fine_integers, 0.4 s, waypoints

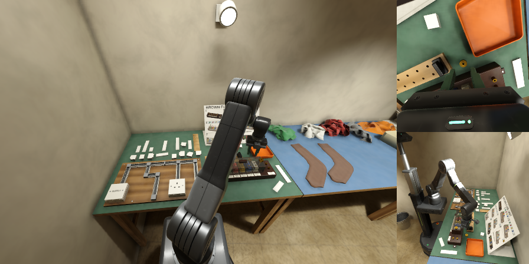R 488 -394 75, 0 1 -100, -31 -95 -1, 36. Base. Camera -82 -8 704, 79 -6 -61, -7 -100 0
48839,-39405,7534,-30971,4931,30,3634,0,0,0

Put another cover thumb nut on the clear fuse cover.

48864,-39460,1570,-31033,4947,-81,3634,4,10,2
